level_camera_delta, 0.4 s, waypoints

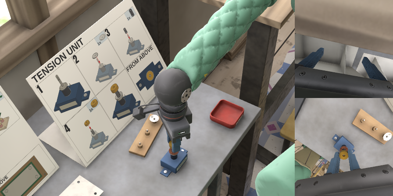R 15 1010 788, 0 100 0, -33 0 94, 23. L -505 900 804, 0 100 0, 58 0 81, 110. Camera 1096, -4 73 69, 100 5 0

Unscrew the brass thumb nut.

R500500500501499500510 L499500499500500500500
